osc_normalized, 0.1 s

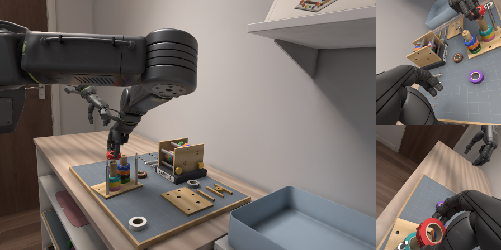R 367 -65 148, -13 2 -99, 23 97 -1, 38, tips 13 11 104, 20 62 105, 5 61 105, -8 36 47, -18 35 43. L 440 217 190, 0 0 -100, -53 85 0, 53, tips 12 -6 104, 20 -72 105, 6 -72 105, -8 -34 56, -18 -33 50. Base. Camera 19 -768 401, 67 71 -20, 73 -68 6

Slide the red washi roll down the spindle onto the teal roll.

[0.000, -0.002, -0.026, -0.006, -0.004, -0.001, 0.44, 0.000, 0.000, 0.000, 0.000, 0.000, 0.000, 0.000, 0.000, 0.000, 0.000, 0.000, 0.000, 0.000, 0.000, 0.000, 0.000, 0.000, 0.000, 0.000, 0.000, 0.000, -0.30, 0.000, 0.000, 0.000, 0.000, 0.000, 0.000, 0.000, 0.000, 0.000, 0.000, 0.000, 0.000, 0.000, 0.000, 0.000, 0.000, 0.000, 0.000]
